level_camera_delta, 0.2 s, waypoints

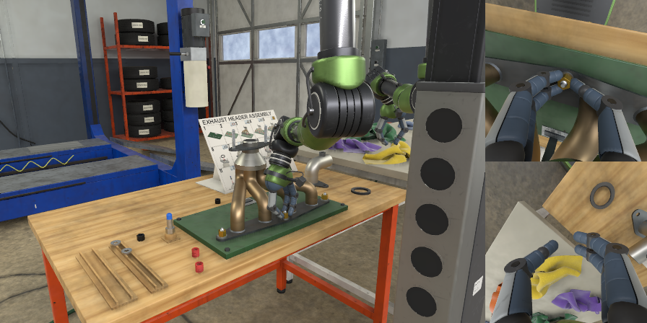R 546 271 1314, 0 100 1, -100 0 3, 23, tips 0 -21 145, 12 19 146, -12 20 147. L 113 408 971, 15 98 13, -71 20 -68, 9, tips 0 13 144, 12 -14 146, -12 -12 146. Base. Camera 453, 0 25 97, 100 1 0

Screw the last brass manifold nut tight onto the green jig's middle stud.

R500500500500500500500t500500499i500500500m500500500 L499499500500510501491t500491497i500507497m500507497 B500500500
